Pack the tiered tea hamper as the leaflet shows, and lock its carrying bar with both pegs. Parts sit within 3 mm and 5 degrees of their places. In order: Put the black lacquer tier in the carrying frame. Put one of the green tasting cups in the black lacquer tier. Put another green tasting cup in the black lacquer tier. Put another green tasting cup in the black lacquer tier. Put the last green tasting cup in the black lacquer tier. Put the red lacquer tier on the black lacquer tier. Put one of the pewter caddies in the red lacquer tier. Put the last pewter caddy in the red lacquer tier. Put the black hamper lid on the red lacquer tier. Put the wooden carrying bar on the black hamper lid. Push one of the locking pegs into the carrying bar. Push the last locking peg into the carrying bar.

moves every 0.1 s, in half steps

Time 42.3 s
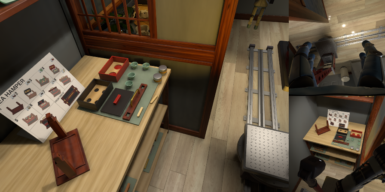C547 R646645521499600501555500584126t518426647i518574647m482574647r482426647e656500475

R536506485
R514502494498504498500
hold
hold
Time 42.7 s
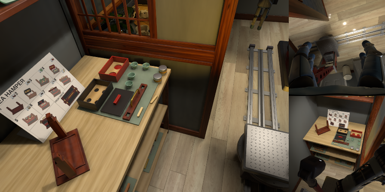C547 R649646520500600499557501582126t518426647i518574647m482574647r482426647e658500475

hold
B500505500
B500514500
B500525500
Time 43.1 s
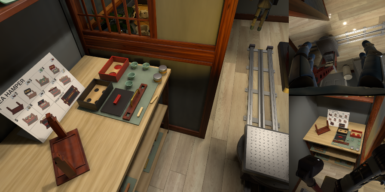C547 R648646516500600499557501582126t518426647i518574647m482574647r482426647e657500473

B500535500
R500500498 B500545500
B500553500
B500558500
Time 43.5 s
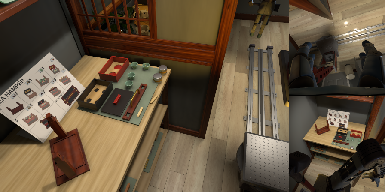C547 R639646494500600499557501582126t518426647i518574647m482574647r482426647e648500450

B499563500
B499566500
B500567500
B500566500
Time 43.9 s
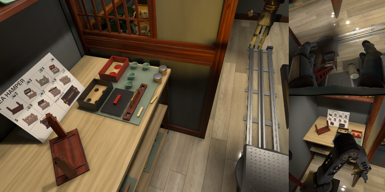C547 R630646470500600499557500582126t518426647i518574647m482574647r482426647e640500429

B500564500
B500560500
B500554500
B500547500
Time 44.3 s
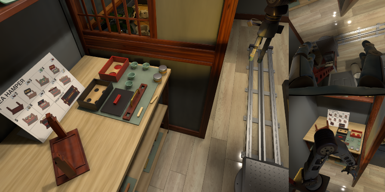C547 R621646446500600499557500582126t518426647i518574647m482574647r482426647e631500404

B500538500
B500529500
B500519500
hold
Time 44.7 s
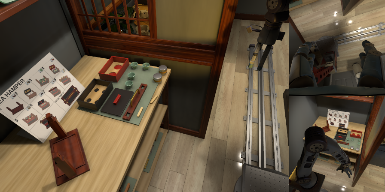C547 R617646436500600499557500582126t518426647i518574647m482574647r482426647e626500392

hold
hold
hold
hold
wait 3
